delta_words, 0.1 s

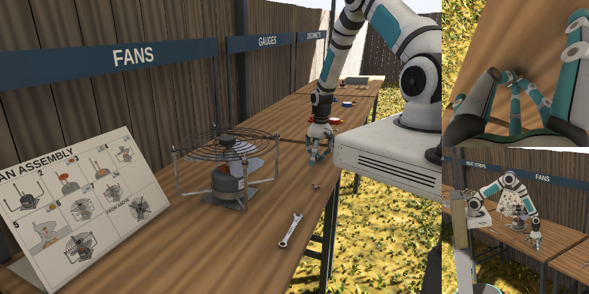R 388 502 1174, 0 100 0, -67 0 74, 10, tips 0 -13 146, 108 -35 133, 7 10 146, -8 11 146, -107 -35 133. Base. Camera 526, -2 35 94, 100 6 0

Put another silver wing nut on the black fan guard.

R right 1 up 36 cw 1 close 10t500504498i494502505m497496498r503496498l506502505 B500500500
